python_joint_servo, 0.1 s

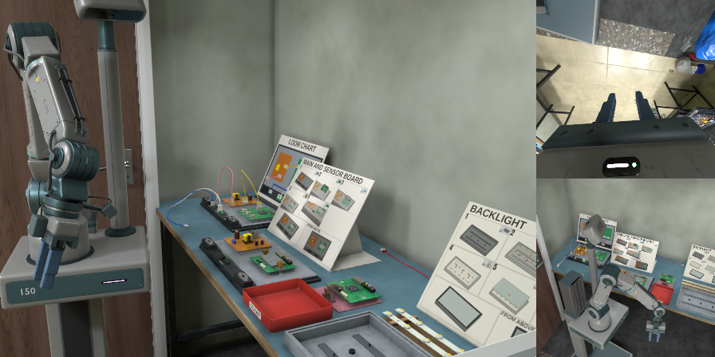R joints 7 10 23 125 -32 48 104, 455 20 1041, 13 -31 -94, 92 40 0, 35. Torso joints 547. Base. Camera 1393 184 1431, -94 27 -23, 28 96 0
arm.servo_j([0.125, 0.174, 0.399, 2.178, -0.565, 0.838, 1.821])
arm.gripper.move(0.035)
torso.move(0.547)
base.move(0.000, 0.000, 0.000)

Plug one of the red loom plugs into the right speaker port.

arm.servo_j([0.124, 0.174, 0.401, 2.178, -0.566, 0.836, 1.816])
base.move(0.043, 0.001, 0.029)
